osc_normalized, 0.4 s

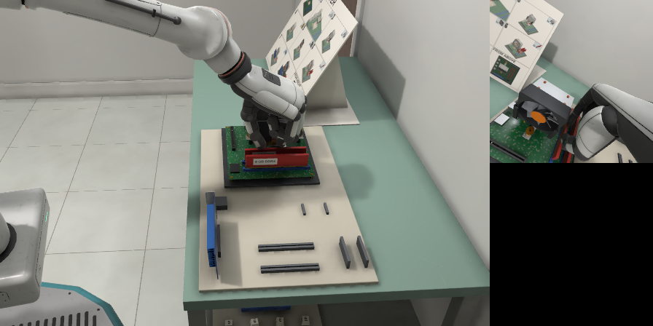R 691 6 84, 2 9 -100, 98 -18 1, 11, tips 22 39 175, 24 82 175, 9 61 102, -14 57 90, -30 55 82. Base. Camera 427 -814 644, 19 79 -58, 97 -24 0

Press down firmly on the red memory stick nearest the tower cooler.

[0.006, -0.001, -0.003, 0.000, 0.000, 0.000, 0.66, -0.017, -0.135, 0.036, -0.021, 0.131, 0.034, 0.001, 0.002, 0.026, 0.001, -0.001, 0.021, -0.005, 0.002, 0.024, 0.000, 0.000, 0.000]
